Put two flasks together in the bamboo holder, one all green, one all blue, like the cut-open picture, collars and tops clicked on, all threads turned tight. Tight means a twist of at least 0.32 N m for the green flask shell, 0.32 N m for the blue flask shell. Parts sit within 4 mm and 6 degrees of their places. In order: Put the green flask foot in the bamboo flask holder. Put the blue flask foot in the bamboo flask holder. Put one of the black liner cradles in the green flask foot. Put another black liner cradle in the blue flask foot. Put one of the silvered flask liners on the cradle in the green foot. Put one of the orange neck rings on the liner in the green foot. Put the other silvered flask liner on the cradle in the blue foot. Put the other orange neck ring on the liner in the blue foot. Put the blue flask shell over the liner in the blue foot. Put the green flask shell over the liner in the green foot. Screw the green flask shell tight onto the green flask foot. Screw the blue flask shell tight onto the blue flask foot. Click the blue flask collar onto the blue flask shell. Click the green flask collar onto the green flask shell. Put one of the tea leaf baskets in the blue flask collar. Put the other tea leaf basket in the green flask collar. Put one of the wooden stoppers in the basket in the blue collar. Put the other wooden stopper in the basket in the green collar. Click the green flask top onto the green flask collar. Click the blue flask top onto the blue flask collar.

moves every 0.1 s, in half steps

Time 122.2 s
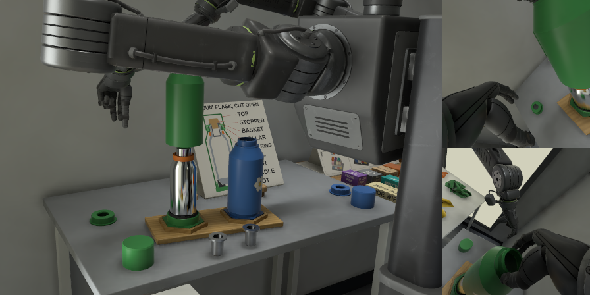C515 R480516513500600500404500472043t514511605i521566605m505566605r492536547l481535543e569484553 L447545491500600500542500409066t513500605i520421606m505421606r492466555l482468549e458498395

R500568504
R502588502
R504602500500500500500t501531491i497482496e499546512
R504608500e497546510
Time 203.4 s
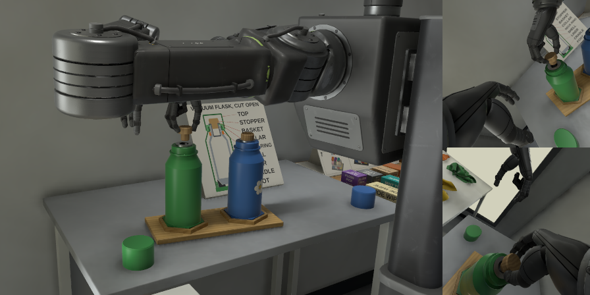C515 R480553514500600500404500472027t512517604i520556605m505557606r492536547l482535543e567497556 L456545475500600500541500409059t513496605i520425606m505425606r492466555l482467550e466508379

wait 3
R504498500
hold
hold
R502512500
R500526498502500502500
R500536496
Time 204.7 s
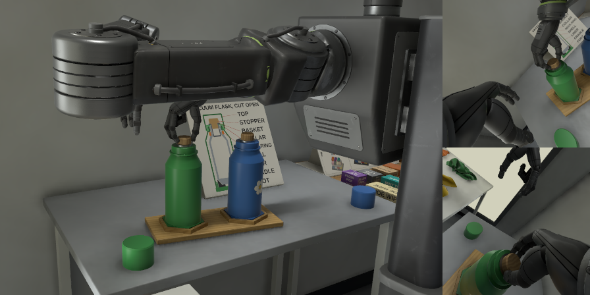C515 R479560513499600501404500472027t512517604i520556605m505557606r492536547l482535543e566501556 L456545475500600500542500409059t513496605i520425606m505425606r492466555l482467550e466508379

hold
hold
R502498498500498500500t501508499i499496500m500495499 L504518498t500506500i499494500m500494500
R502498498500496500500t500500501i500499500m500499500 L507542495t500511500i499488500m500489500
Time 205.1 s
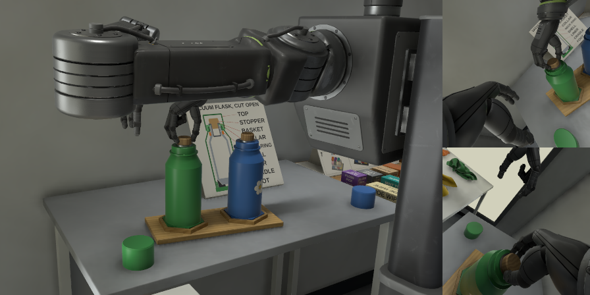C515 R479560513499600501404500471028t512516604i520557606m505557606r492536547l482535543e566501556 L456546475500600500541500409065t512500605i520422606m505422606r492466555l482467550e466508379

Rt500499500i500501500m500501500 L507580491t500513499i500487499m500487500
R504494500t500499500i500502500m500502500 L509610487
R504472500t500499500i500503500m500503500 L512632485
R512450503t500498500i500503500m500503500 L512644483
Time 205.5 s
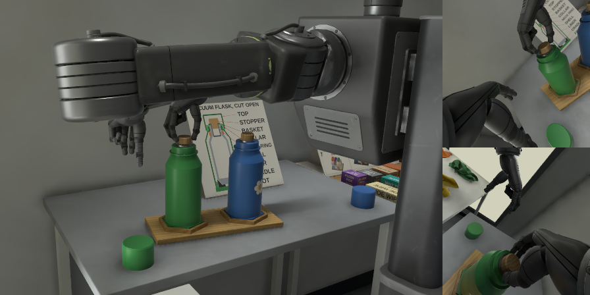C515 R479559513499600501405500470032t512514605i520558606m505559606r492536547l482535543e566501556 L457561474500600500542500409081t512510603i520411604m505411606r492466555l482467550e468510378

R548446517t500493499i500510499m500510499r500500502l500500502 L514650483
R593456536t500488499i500514499m500514499r500499503l500499503e582466541 L514652481500502502500
R631474552t500485500i500518500m500517500r500497504l500498505 L516646484
R654486561t501483500i500518501m500517500r500498505 L516636486
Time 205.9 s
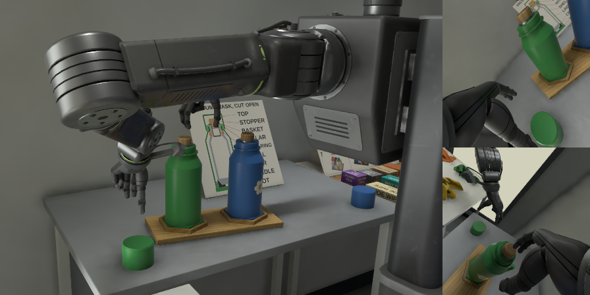C515 R493551519499600501405499470063t512500605i521577606m505576606r492534551l482533547e577496561 L458588471500600500541500409081t512510603i520411604m505411606r492466555l482467550e465511381

R666494564t501486499i499515499m500516500r500500503l500500503 L511610489
R668498564i499509498r500501503l501500501e673500535 L507580493
R668500564t500497499r500500502l501500501 L504548496
R668502562l500500501
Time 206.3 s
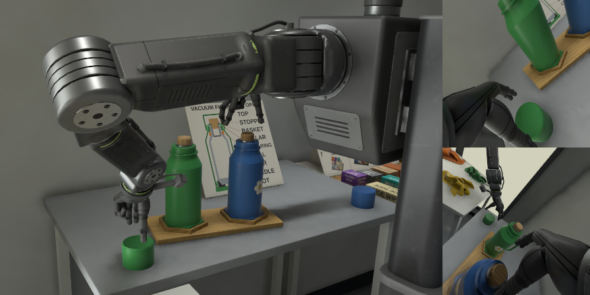C515 R519551530498600501405499470081t513490603i519586605m505589606r492534554l482533549e605496568 L459601470500600500541500409081t512510603i520411604m505411606r492466555l482467550e461513387

R670508563r500500501l500500501
R668518562498502496500
R664534562
R659552559 L502498498
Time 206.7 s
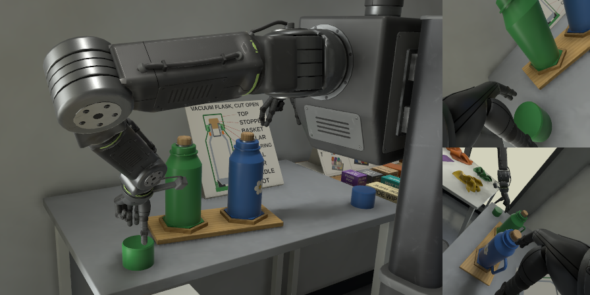C515 R545554540499600501404499471081t513489603i519586605m505589606r492534555l482533550e636501564 L459601470500600500541500409081t512510603i520411604m505411606r492466555l482467550e461514388

R653570559
R649582556
R645590554
R645594554
